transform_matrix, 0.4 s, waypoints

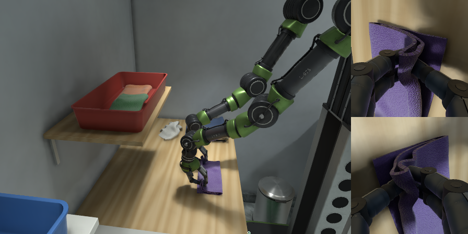R 466 -112 39, -54 0 -84, -84 11 54, 0, tips 0 -10 145, 12 3 147, -12 6 148. L 464 69 40, -55 1 -84, 84 2 -55, 0, tips 0 7 146, 12 -7 147, -12 -7 148. Base. Camera 469 963 806, 13 -89 -43, -99 -14 0
right matrix: -0.098 -0.835 -0.541 0.466 -0.994 0.113 0.005 -0.112 0.057 0.538 -0.841 0.039; gripper: 0.000; thumb: 0.000 -0.010 0.145; index: 0.012 0.003 0.147; middle: -0.012 0.006 0.148
left matrix: -0.013 0.837 -0.547 0.464 1.000 0.025 0.013 0.069 0.025 -0.546 -0.837 0.040; gripper: 0.000; thumb: 0.000 0.007 0.146; index: 0.012 -0.007 0.147; middle: -0.012 -0.007 0.148
base: 0.000 0.000 0.000

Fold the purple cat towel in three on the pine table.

right matrix: -0.098 -0.835 -0.542 0.467 -0.994 0.113 0.005 -0.113 0.057 0.539 -0.840 0.039; gripper: 0.027; thumb: 0.000 -0.026 0.146; index: 0.012 0.025 0.147; middle: -0.012 0.025 0.147
left matrix: -0.013 0.837 -0.547 0.465 1.000 0.024 0.013 0.070 0.024 -0.546 -0.837 0.040; gripper: 0.027; thumb: 0.000 0.027 0.145; index: 0.012 -0.025 0.146; middle: -0.012 -0.025 0.147
